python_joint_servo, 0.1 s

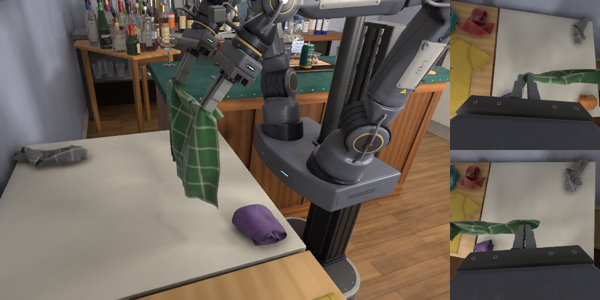R joints -27 15 12 95 -38 56 44, 482 -36 1093, 53 13 -84, 12 -99 -7, 2. L joints -30 3 -11 101 -26 51 21, 482 163 1093, 53 -12 -84, -11 -99 7, 9. Torso joints 443. Base. Camera 685 681 1301, -37 -79 -49, -91 40 4
right.servo_j([-0.478, 0.255, 0.202, 1.664, -0.657, 0.971, 0.771])
right.gripper.move(0.002)
left.servo_j([-0.532, 0.050, -0.192, 1.758, -0.447, 0.891, 0.359])
left.gripper.move(0.009)
torso.move(0.443)
base.move(0.000, 0.000, 0.000)

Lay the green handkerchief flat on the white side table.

right.servo_j([-0.534, 0.309, 0.213, 1.632, -0.682, 1.017, 0.838])
right.gripper.move(0.000)
left.servo_j([-0.493, 0.018, -0.218, 1.770, -0.429, 0.903, 0.296])
left.gripper.move(0.007)
